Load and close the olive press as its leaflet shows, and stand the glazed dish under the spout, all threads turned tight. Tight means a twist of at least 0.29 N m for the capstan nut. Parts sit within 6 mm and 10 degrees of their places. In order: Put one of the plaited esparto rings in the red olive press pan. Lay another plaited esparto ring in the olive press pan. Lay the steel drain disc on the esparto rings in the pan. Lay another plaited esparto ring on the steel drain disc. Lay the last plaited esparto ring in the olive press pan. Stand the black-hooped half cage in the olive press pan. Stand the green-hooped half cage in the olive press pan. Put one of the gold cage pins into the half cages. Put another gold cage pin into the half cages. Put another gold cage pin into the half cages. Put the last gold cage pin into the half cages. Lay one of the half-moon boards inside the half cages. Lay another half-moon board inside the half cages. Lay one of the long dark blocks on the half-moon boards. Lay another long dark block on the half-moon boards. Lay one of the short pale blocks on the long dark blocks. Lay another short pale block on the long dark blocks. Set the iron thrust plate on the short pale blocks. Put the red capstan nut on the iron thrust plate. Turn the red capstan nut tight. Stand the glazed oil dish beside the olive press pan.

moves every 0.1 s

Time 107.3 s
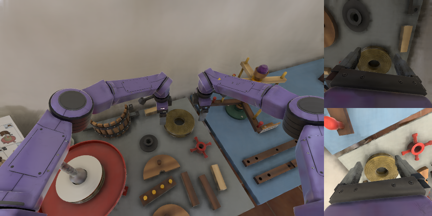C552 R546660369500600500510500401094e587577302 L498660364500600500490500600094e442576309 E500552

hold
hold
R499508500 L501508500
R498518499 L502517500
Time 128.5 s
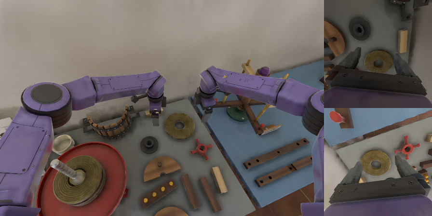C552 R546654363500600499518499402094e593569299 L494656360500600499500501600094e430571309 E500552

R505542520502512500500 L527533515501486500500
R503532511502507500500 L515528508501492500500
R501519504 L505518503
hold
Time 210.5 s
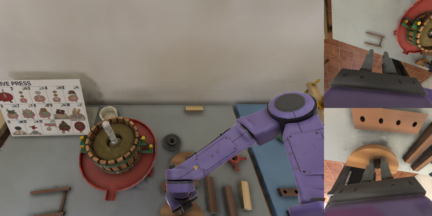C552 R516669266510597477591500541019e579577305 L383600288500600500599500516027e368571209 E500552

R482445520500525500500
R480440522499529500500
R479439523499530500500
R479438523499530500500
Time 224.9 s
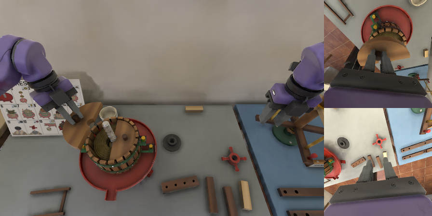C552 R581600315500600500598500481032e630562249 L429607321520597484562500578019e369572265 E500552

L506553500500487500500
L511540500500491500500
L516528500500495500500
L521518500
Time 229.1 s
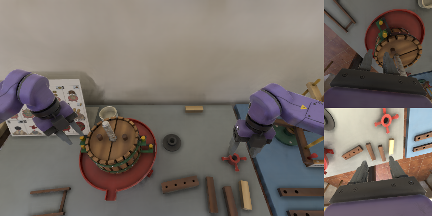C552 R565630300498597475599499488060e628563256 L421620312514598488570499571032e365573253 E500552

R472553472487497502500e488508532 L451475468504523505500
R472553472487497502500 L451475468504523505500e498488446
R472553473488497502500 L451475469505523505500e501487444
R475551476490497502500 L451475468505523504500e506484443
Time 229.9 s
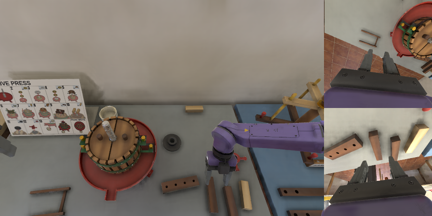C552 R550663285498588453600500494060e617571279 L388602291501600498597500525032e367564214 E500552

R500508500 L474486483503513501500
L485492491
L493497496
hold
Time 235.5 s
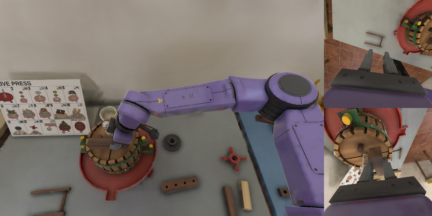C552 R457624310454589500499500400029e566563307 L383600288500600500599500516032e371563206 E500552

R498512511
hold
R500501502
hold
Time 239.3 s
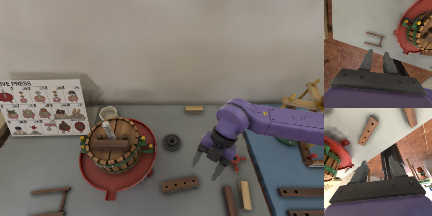C552 R534632286474588461584501446060e622567271 L383600288500600500599500516032e370563206 E500552

R553538483500475499500
R552540484499475499500
R552542485500476499500
R551543485500476498500
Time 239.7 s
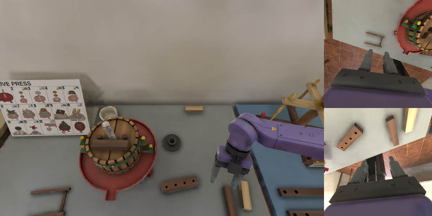C552 R552646280486588455596501473060e626570262 L383600288500600500599500516032e370563206 E500552

R547543486500478498500
R540541489500481499500e503511489
R527536493500488499500
R515530496500493499500
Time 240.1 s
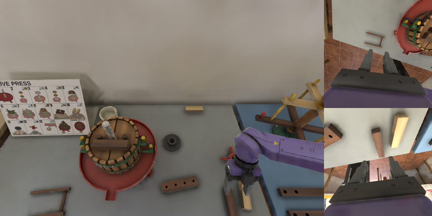C552 R566660276498588453600501496060e628573258 L383599288500600500599500516032e370563206 E500552

R506518498
R502509500
R500502500501500500500
hold
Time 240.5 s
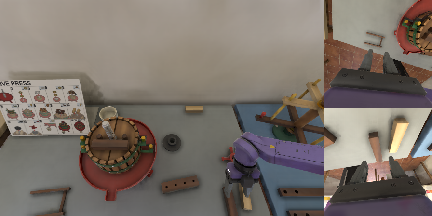C552 R568664275500588453600500499060e627574259 L383599288500600500599500516032e370563206 E500552

hold
hold
hold
R500508500
R500517500
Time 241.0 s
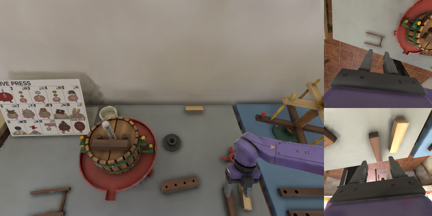C552 R568665275499588453600500499060e627574259 L383599288500600500599500516032e370563206 E500552

R500527499
R500531499
R500531499
R500528500
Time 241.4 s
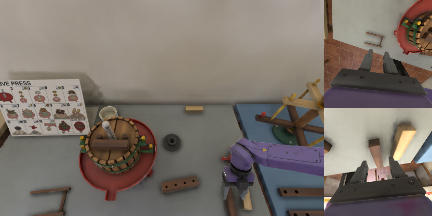C552 R568675275499588453600500499060e625577265 L383599288500600500599500516032e370563206 E500552

R500522500
R500516500
R499509500
hold
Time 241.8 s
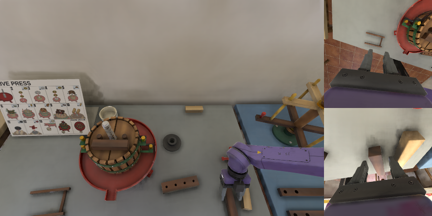C552 R568682275499588453600500499060e623579268 L383599288500600500599500516032e370563206 E500552

hold
R500500500500500500460
R500500500500500500460
R501500500500500500460
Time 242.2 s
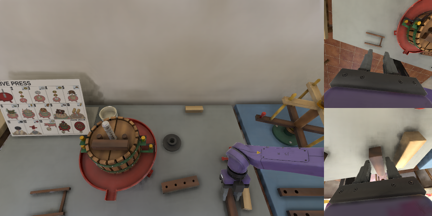C552 R567682275499588453600500499030e623579268 L383599288500600500599500516032e370563206 E500552

R500500500500500500470
hold
hold
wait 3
R500491501
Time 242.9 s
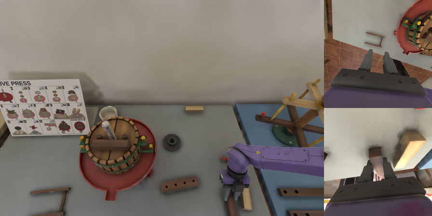C552 R567682275499588453600500499029e623579268 L383599288500600500599500516032e370563206 E500552

R500481502500501500500
R497472509500504500500
R494468517500507500500
R490464530500511500500
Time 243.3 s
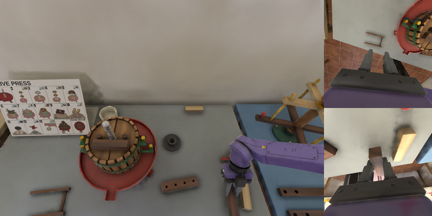C552 R566672279497589454600500493029e625576266 L383599288500600500599500516032e370563207 E500552

R487460540499514500500
R485457546499516500500
R484456547499517500500
R484456547500517500500
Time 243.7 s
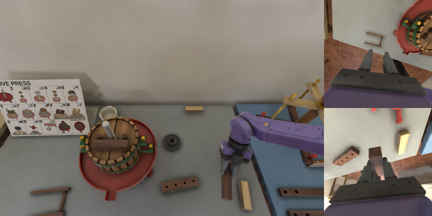C552 R561657295488588455596500474029e624572268 L383599288500600500599500516032e370563206 E500552

R484456547500517500500
R484456548500517500500
R484456548500517500500
R483458547500517500500
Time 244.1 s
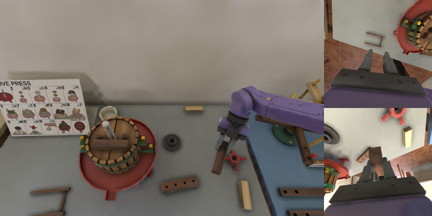C552 R556641312479588458589500454029e620567274 L383599288500600500599500516032e370563206 E500552

R480460544500517500500
R476463540500517500500e486495518
R472466536501517500500e485495518
R467471530501517500500
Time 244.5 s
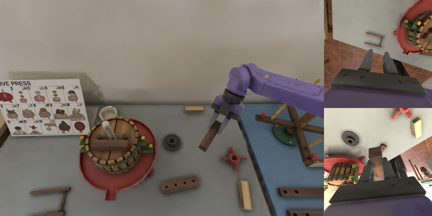C552 R547629326471588464577499437029e615564281 L383599288500600500599500516032e370563206 E500552

R462476526501517501500
R456480521500517501500
R451484517500517501500
R446489511500517500500
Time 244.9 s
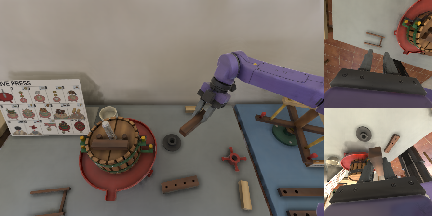C552 R532621334464588470562500422029e608563287 L383599288500600500599500516032e370563206 E500552

R441493507500518500500
R437496502501518500500
R434499500501518501500
R433500498501517501500
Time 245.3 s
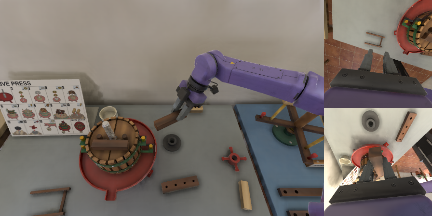C552 R509620335459589479544500410029e600563295 L383599288500600500599500516032e370563206 E500552

R433500498500517501500
R433500498500517501500
R433501499500517501500
R433501499501517501500
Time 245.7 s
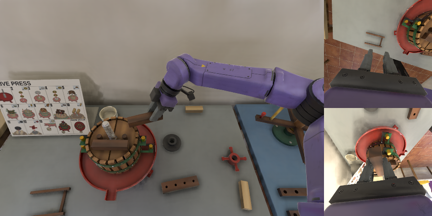C552 R486620335455588488524499403029e586563302 L383600288500600500599500516032e370563206 E500552

R434501498501517501500
R436500498501517501500
R440501497501516500500
R453505495501512500500
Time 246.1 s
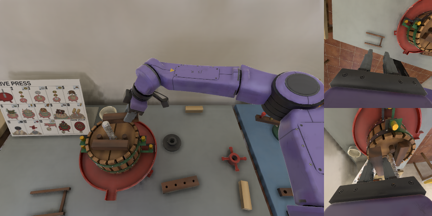C552 R463620335454589497504499400029e569562307 L383600288500600500599500516032e370563206 E500552

R468510491501508500500
R484515489501505501500
R493516488
R499511491
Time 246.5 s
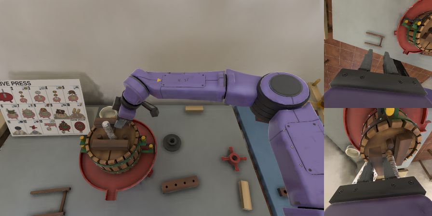C552 R457625331453588501498500400029e562564307 L383600288500600500599500516032e370563206 E500552

R500505495
hold
hold
hold
hold
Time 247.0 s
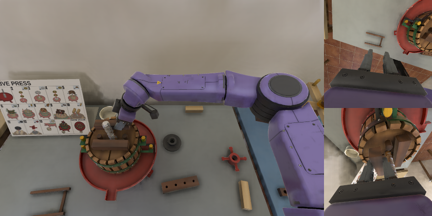C552 R457626330453588501498500400029e562564307 L383600288500600500599500516032e370563206 E500552

hold
R500504499
R500509498
R500512498
R501512499
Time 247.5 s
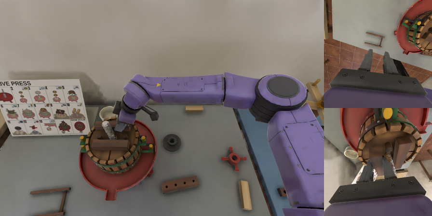C552 R457629330453588501498500400029e562565307 L383600288500600500599500516032e370563206 E500552

R501512500
R501512500
R500508500
hold
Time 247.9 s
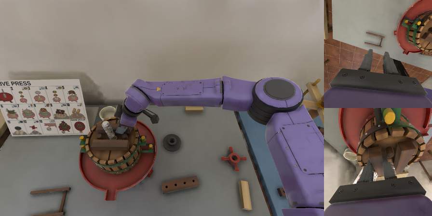C552 R457633330453588501499500400029e562567308 L383600288500600500599500516032e370563206 E500552

hold
hold
R500494500500500500510
R501487500500500500506
R506480499500499500500
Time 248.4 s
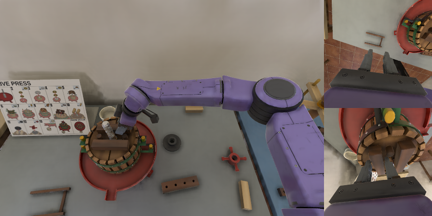C552 R457631330453588501498500400035e562567308 L383600288500600500599500516032e370563206 E500552

R513479498500497499500
R529485497500493497500
R544493496500489496525
R558499495500485495500
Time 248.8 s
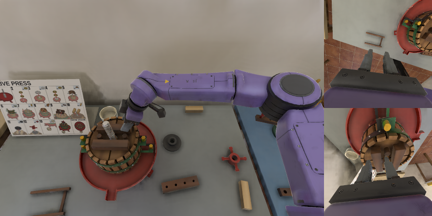C552 R465625329456590498505501400052e569563307 L383600288500600500599500516032e371563206 E500552

R565500494500483494500
R569501493501482493500
R569501493501482493500
R569501493501482494500
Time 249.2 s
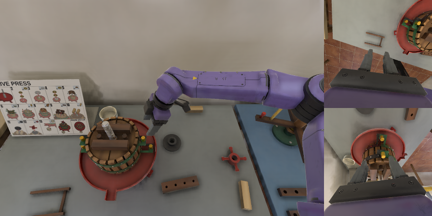C552 R488625327463593491526501403060e586560302 L383600288500600500599500516032e370563206 E500552

R569501493501482494500
R570501494502482494500
R570501494502482493500
R569502493503482493500
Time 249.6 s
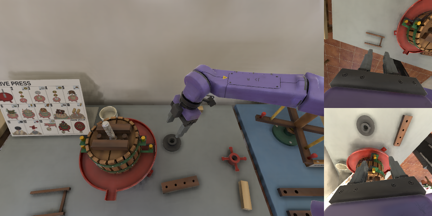C552 R513626324472595486546501411060e601558293 L383600288500600500599500516032e370563206 E500552

R567504491503482493500
R565507489503482494500
R563510486503482494500
R560514483503482495500
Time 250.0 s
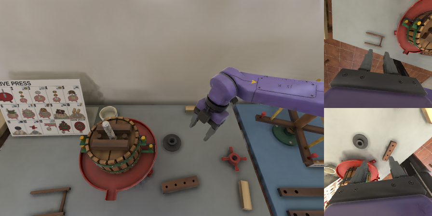C552 R536628320481597485564501423060e613557281 L383600288500600500599500516032e370563206 E500552

R557518480504482495500
R554522477504482495500
R552525473505482495500
R549529470505482495500
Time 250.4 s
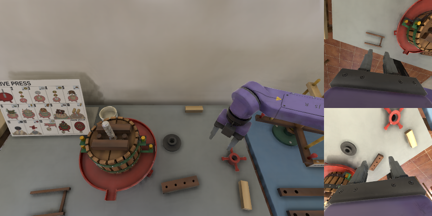C552 R555635313489599488579501439060e623560267 L383600288500600500599500516032e370563206 E500552

R546532467505482495500
R544536464505482496500
R542537463505482496500
R541538462505482497500
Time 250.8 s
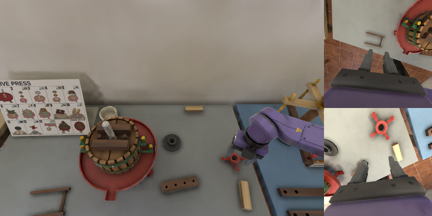C552 R571646300496600493591501458060e631571247 L383600288500600500599500516032e370563206 E500552

R539538462506482497500
R536539465505484497500e496530429
R531538470505486497500
R522534480503491498500
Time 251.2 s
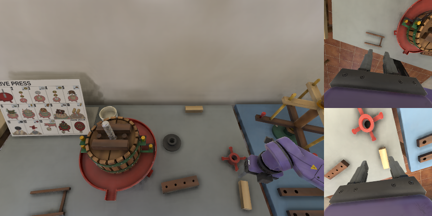C552 R583660288499600499597501477060e630582223 L383599288500600500599500516032e370563207 E500552

R512529489501495499500
R505519496
hold
R500502500
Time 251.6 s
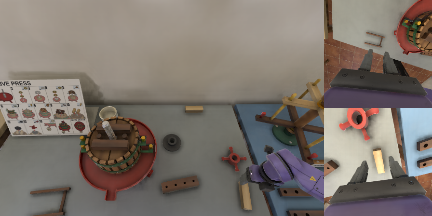C552 R586668285500600500598500481060e629583219 L383599287500600500599500516032e370563206 E500552

hold
hold
hold
hold
R500508500
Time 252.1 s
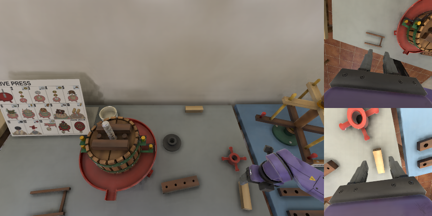C552 R586668285500600500598500481060e629583220 L383599288500600500599500516032e370563206 E500552

R500517499
R500526499
R500530499
R500531500501499500500
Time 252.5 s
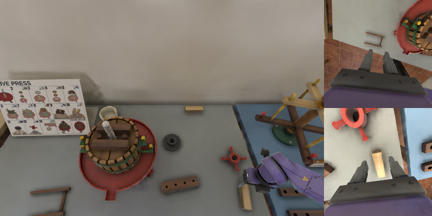C552 R586675285500600500598500481060e630582225 L383599288500600500599500516032e370563207 E500552

R500528500
R499522500
R499516500
R500509500
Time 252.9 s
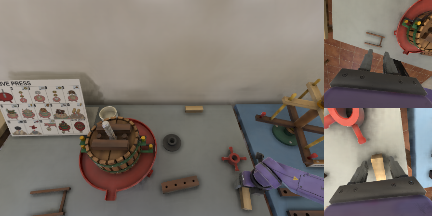C552 R586684285500600500598500482060e631579235 L383599288500600500599500516032e370563206 E500552

hold
hold
R500500499500500500460
R500500500500500500460
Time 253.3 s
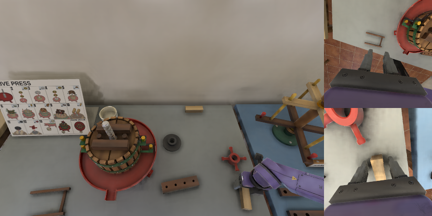C552 R586685285500600500598500482043e631578236 L383599288500600500599500516032e370563207 E500552

R500500500500500500460
R500500500500500500490
R500500500500500500490
R500500500500500500490
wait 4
R500491500
R498482501
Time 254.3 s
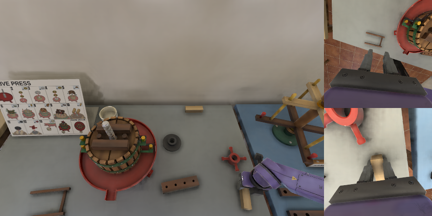C552 R586684285500600500598500482029e631579235 L383599288500600500599500516032e370563206 E500552

R493473506
R487470512
R479465522499499500500
R472462530499498500500
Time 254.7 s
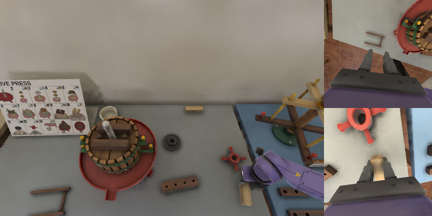C552 R582674289500600501598500482029e631580233 L383599288500600500599500516032e370563207 E500552

R467459534
R465458535500498500500
R465457535500498500500
R465457534500497500500
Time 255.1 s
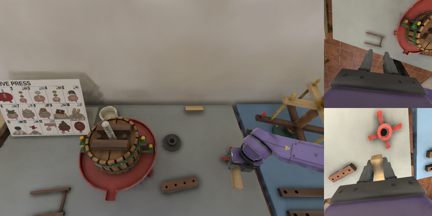C552 R571659301501600500599499484029e629568253 L383599288500600500599500516032e370563206 E500552

R465458535
R464459535500498501500
R462462534500498501500
R460465532500498501500
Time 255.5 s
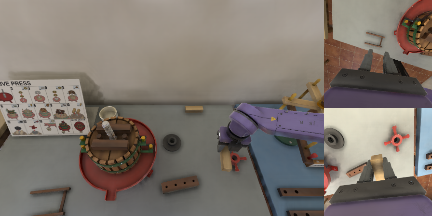C552 R558645313501600500599499487029e621557269 L383599288500600500599500516032e370563206 E500552

R456471530500498501500
R453477528500498501500
R449484526500498500500
R445490525501498500500
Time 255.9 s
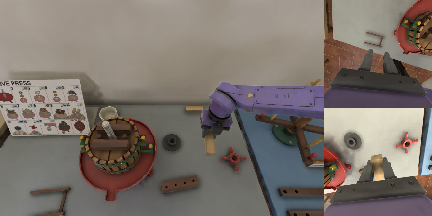C552 R542636324501600499599499489029e609551284 L383599288500600500599500516032e370563206 E500552

R442494522501498501500
R440496519501498501500
R439495515500498501500
R439494512501498501500
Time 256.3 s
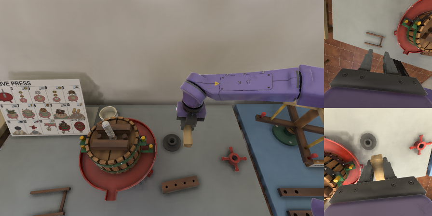C552 R521634331501600499600499492029e591550296 L383599288500600500599500516032e370563206 E500552

R439491508501498501500
R439489504501498501500
R439486499500498500500
R439484496500498500500
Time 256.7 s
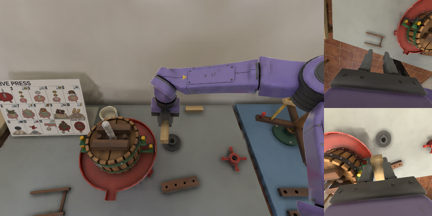C552 R499630333500600500600500494029e573550303 L383599288500600500599500516032e370563206 E500552

R439483494501498500500
R439482493501498501500
R440483493501498501500
R442484493
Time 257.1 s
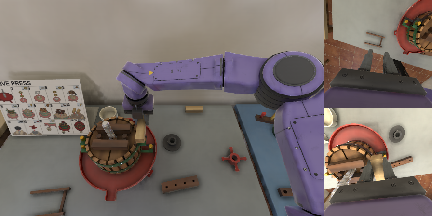C552 R477624331500600500600500497029e554549304 L383599288500600500599500516032e370563206 E500552

R450491495500498500500
R461499497
R473508499
R482512500501500501500
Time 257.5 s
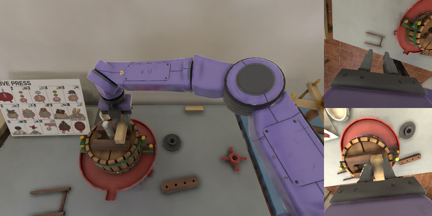C552 R461622329501600499600499499029e539552302 L383600288500600500599500516032e371563207 E500552

R491511501
hold
hold
hold
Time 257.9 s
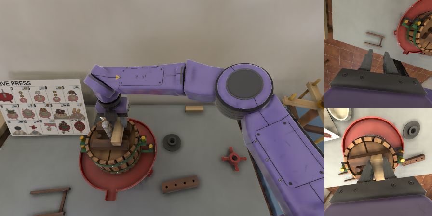C552 R459625329500600500600500499029e536554302 L383599288500600500599500516032e370563206 E500552

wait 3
R499502499
R498505499
R498508498
R499509499
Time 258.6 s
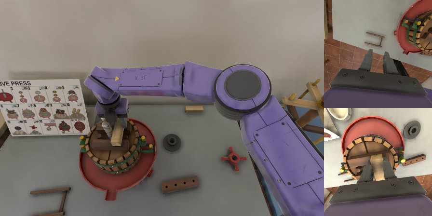C552 R458627329500600500600500499029e536555302 L383599288500600500599500516032e370563206 E500552

hold
hold
R500500500
hold
hold
